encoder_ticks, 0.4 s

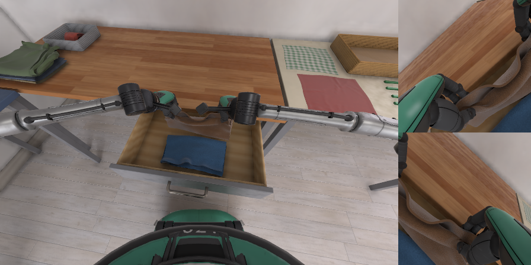R joints 75 47 -89 121 27 -74 83, 486 -89 832, 8 3 -100, 100 1 9, 5, tips 15 40 123, 23 59 125, 4 60 126, -13 55 121, -28 55 110. L joints 75 54 -88 117 35 -55 61, 508 107 830, 8 -5 -100, -95 30 -9, 4, tips 22 -39 124, 26 -59 126, 4 -56 126, -13 -50 121, -27 -52 109. Torso joints 229. Base. Head 0 49. Camera 137 0 1267, 55 0 -84, 0 -100 0
2899,2588,1036,3426,2351,1204,2990,5,15,40,123,23,59,125,4,60,126,-13,55,121,-28,55,110,2906,2664,1047,3380,2441,1426,2747,4,22,-39,124,26,-59,126,4,-56,126,-13,-50,121,-27,-52,109,229,0,0,2048,2048,2602

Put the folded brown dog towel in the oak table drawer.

2876,2587,1001,3447,2309,1199,3029,0,19,67,109,20,41,118,4,49,121,-12,52,120,-28,56,110,2865,2683,1034,3408,2386,1432,2780,0,20,-70,108,20,-38,117,5,-46,121,-13,-50,122,-27,-52,109,230,0,0,2048,2046,2601
